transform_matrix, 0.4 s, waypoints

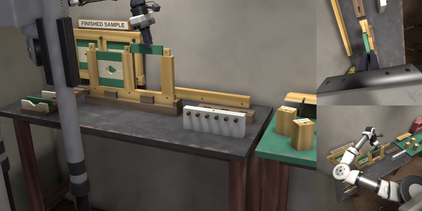R 706 -88 275, 1 -24 -97, -100 -1 -1, 8. Base. Camera -643 -821 630, 82 43 -37, 45 -89 -4
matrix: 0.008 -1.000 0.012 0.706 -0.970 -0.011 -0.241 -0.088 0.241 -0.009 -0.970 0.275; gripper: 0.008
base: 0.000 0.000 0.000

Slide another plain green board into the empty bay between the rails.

matrix: 0.009 -1.000 0.011 0.706 -0.970 -0.011 -0.242 -0.089 0.242 -0.008 -0.970 0.179; gripper: 0.000
